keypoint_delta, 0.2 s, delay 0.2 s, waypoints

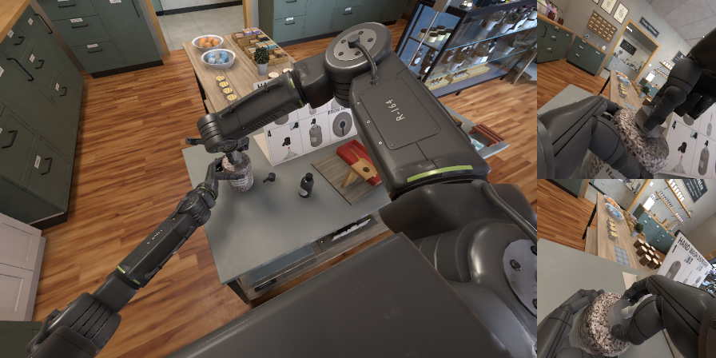R -106 480 436, -2 100 -1, 23 2 97, 34, tips 12 16 104, 20 63 105, 5 64 105, -8 36 47, -18 35 42. L -116 525 432, 77 26 58, 60 0 -80, 81, tips 13 14 102, 18 -88 104, 4 -87 105, -11 -84 103, -23 -83 88. Base. Head -25 54. Camera 1483, 0 81 59, 100 0 0

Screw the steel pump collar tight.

R500500498486500529519498479t504530490i498486497m500485496r500499501l501499501 L500499501495504505503503494t499489502i500506502m500502499r501502500l500498499 B500500500
